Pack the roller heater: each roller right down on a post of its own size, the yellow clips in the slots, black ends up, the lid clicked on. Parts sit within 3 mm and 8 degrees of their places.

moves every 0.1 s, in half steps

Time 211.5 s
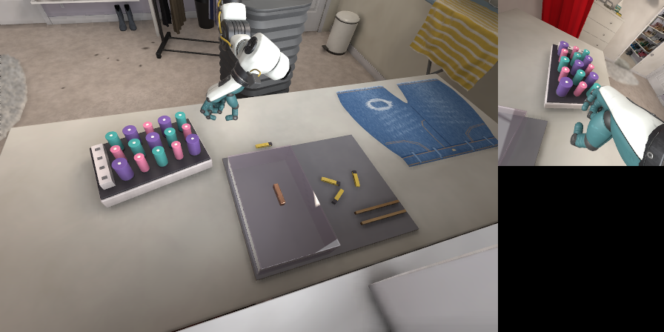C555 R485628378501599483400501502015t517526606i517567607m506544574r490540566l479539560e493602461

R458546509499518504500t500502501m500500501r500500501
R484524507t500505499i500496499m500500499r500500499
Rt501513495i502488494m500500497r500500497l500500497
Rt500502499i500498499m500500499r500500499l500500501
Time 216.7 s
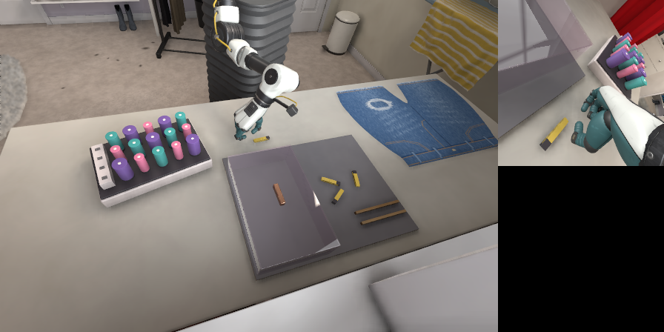C555 R508651387503598520421515440011t517528607i517565608m506543574r490540566l478539559e488605463

R458486512538438496500
R460488513536438494500
R463488516535436496500
R463488516534436495500
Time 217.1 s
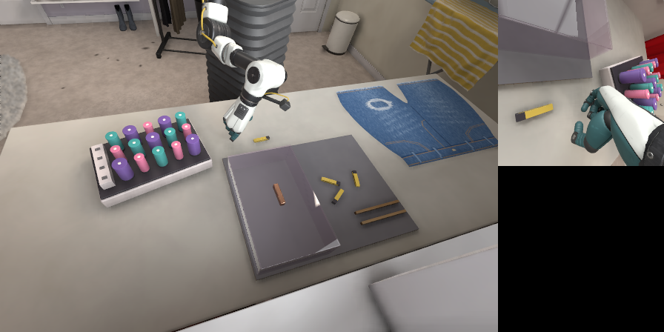C555 R500649390493590542451534420011t517528607i517565608m506543574r490540566l478539559e476603460

R464488517531436495500
R462488520531436495500
R461488521531434495500
R456488523532434493500
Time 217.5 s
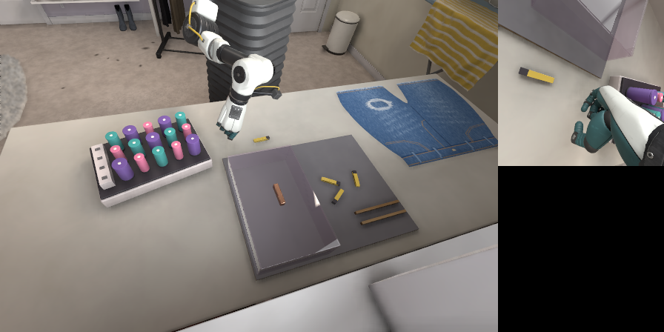C555 R492647394475581553489552416011t517528607i517565608m506543574r490540566l478539559e465599458

R454488523532434493500
R449488525532436493500
R448488527531436492500
R445488527531436492500
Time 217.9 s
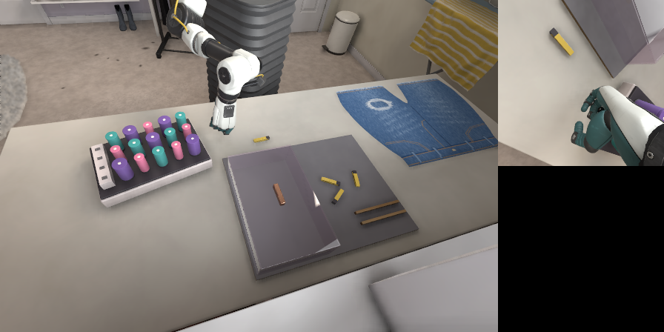C555 R482645399455571554525568431011t517528607i517565608m506543574r490540566l478539559e453593455

R443488530532436490500
R440488530535438490500
R437488530537438487500
R437488530537440484500
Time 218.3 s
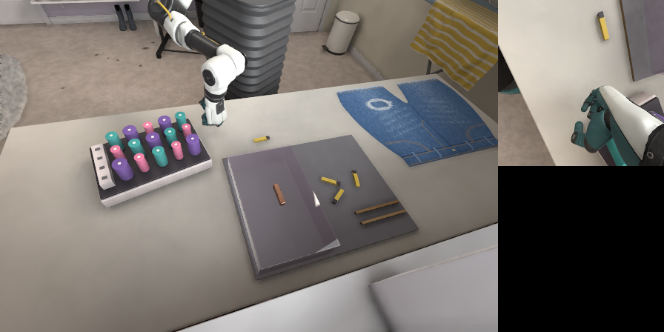C555 R470643404439563547553577465011t517528607i517565608m506543574r490540566l478539559e442585453

R434488531537440482500
R433486532537442479500
R433486532536444476500
R436484532538444474500
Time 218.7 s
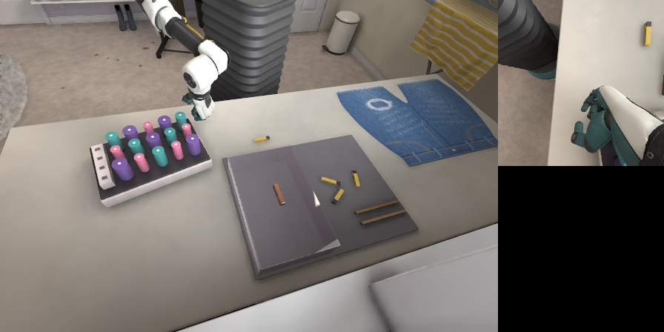C555 R456641409431562537569572507011t517528607i517565608m506543574r490540566l478539559e432571451

R439486532538446472500
R443484530536448467500
R446484530535450462500
R454482529535450459500
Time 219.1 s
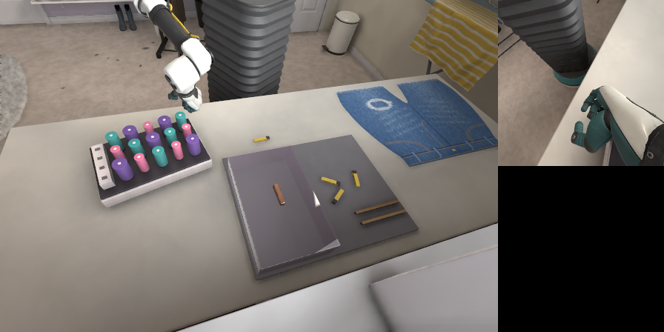C555 R446639414434570529573549547011t517528607i517565608m506543574r490540566l478539559e427557447

R464482527532454456500
R472482526529454454500
R482482524526458451500
R495484522525460453500
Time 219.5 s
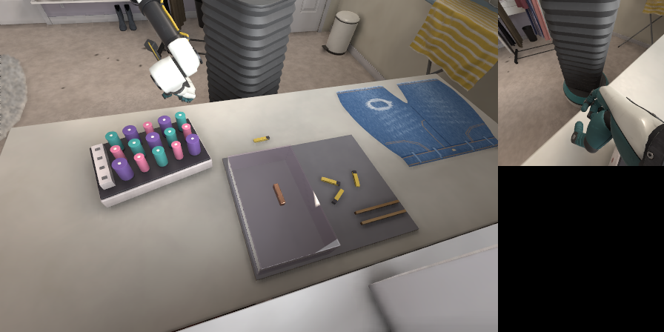C555 R441637418450583526565517574011t517528607i517565608m506543574r490540566l478539559e427547444

R503490518518470460500
R508496515512478471500
R505498510
R503496505502496494500
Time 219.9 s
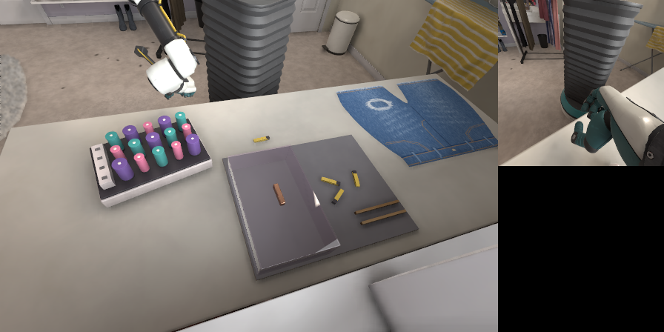C555 R443637420461588526556501583011t517528607i517565608m506543574r490540566l478539559e426548444

hold
hold
hold
B499499506
B497496515
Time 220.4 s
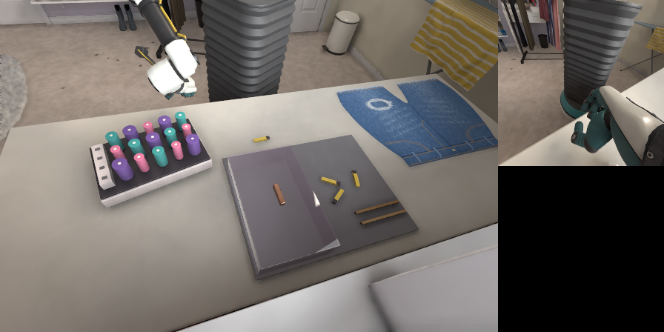C555 R444637420461588526556500583011t517528607i517565608m506543574r490540566l478539559e427548444

B495493527
B494490537
B492488548
B490485557
